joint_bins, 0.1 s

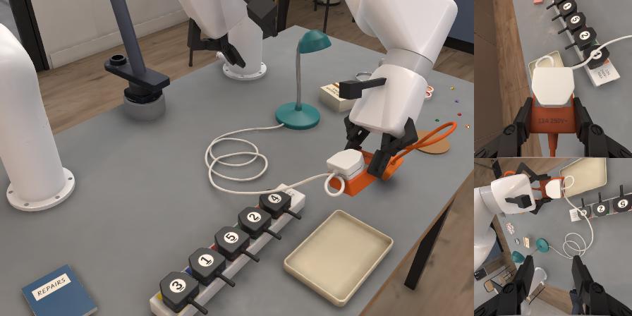R joints 73 -46 -41 137 -16 53 60, 410 -130 344, 20 48 -85, -27 -81 -52, 56. L joints 36 27 -13 104 63 49 -136, 576 -23 146, 1 -66 -75, -89 34 -31, 54. Camera 763 -607 593, -48 62 -62, 79 62 1

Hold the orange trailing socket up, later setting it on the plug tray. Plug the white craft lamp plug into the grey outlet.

128 128 128 128 128 128 128 160 125 139 131 116 132 135 138 129
